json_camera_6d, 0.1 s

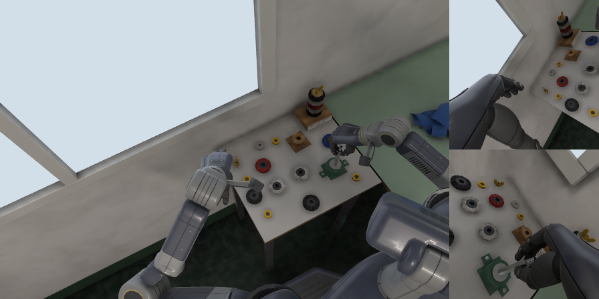R 374 7 1225, 10 47 88, -82 -46 34, 7, tips 15 35 124, 24 56 126, 6 57 124, -10 42 56, -22 41 51. L 6 80 996, 11 47 87, -7 88 -47, 96, tips 15 12 123, 21 -106 124, 4 -106 125, -13 -107 122, -28 -104 102. Base. Camera 1247, -11 -48 -87
{"right": {"position": [0.374, 0.007, 1.225], "rotation": [-0.558, 0.758, -0.337, -0.823, -0.456, 0.339], "gripper": 0.007, "thumb": [0.015, 0.035, 0.124], "index": [0.024, 0.056, 0.126], "middle": [0.006, 0.057, 0.124], "ring": [-0.010, 0.042, 0.056], "little": [-0.022, 0.041, 0.051]}, "left": {"position": [0.006, 0.080, 0.996], "rotation": [0.992, 0.009, -0.125, -0.067, 0.881, -0.469], "gripper": 0.096, "thumb": [0.015, 0.012, 0.123], "index": [0.021, -0.106, 0.124], "middle": [0.004, -0.106, 0.125], "ring": [-0.013, -0.107, 0.122], "little": [-0.028, -0.104, 0.102]}, "base": [0.000, 0.000, 0.000]}

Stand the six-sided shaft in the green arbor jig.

{"right": {"position": [0.374, 0.007, 1.224], "rotation": [-0.558, 0.758, -0.337, -0.823, -0.456, 0.339], "gripper": 0.048, "thumb": [0.014, -0.002, 0.125], "index": [0.020, 0.098, 0.127], "middle": [0.006, 0.041, 0.083], "ring": [-0.010, 0.040, 0.062], "little": [-0.021, 0.039, 0.053]}, "left": {"position": [0.006, 0.080, 0.996], "rotation": [0.992, 0.009, -0.125, -0.067, 0.881, -0.469], "gripper": 0.096, "thumb": [0.015, 0.012, 0.123], "index": [0.021, -0.106, 0.124], "middle": [0.004, -0.106, 0.125], "ring": [-0.013, -0.107, 0.122], "little": [-0.028, -0.104, 0.102]}, "base": [0.000, 0.000, 0.000]}
